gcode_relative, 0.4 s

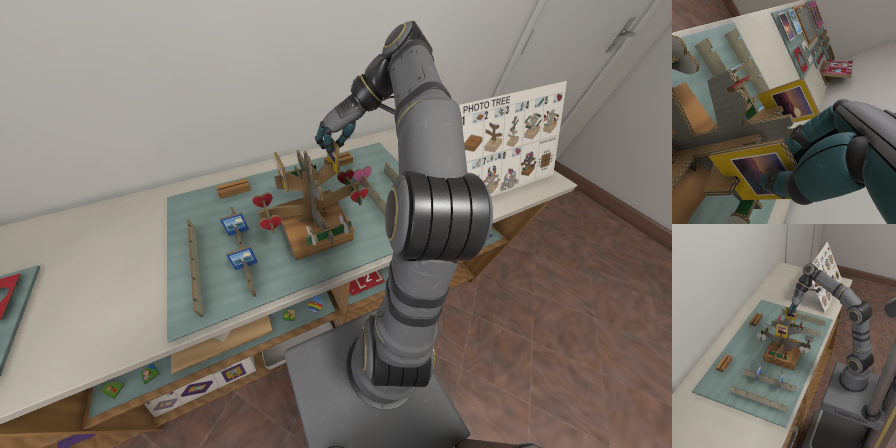R 445 -51 265, 31 4 -95, -1 100 4, 3, tips 13 32 105, 18 47 106, 4 48 106. Base. Head -23 51. Camera 10 128 577, 58 -25 -78, -39 -92 0

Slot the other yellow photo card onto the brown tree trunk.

G91 G1 X0.2 Y0.2 Z-10.0 A0.0 B0.0 C0.0 S0.0
